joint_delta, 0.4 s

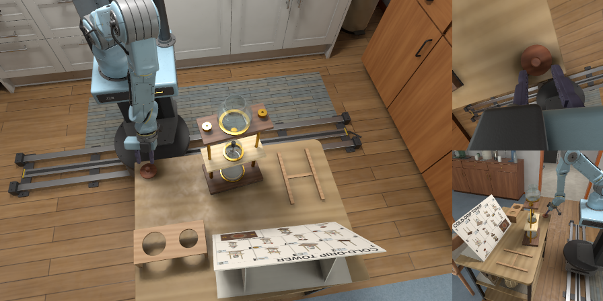R joints -30 50 -13 139 19 -37 34, 456 90 783, 46 -8 -88, -17 -98 0, 36. Torso joints 530. Base. Camera 1002 275 1742, -49 8 -87, 15 99 0

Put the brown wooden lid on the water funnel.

R533550512464487478509500 B500500500
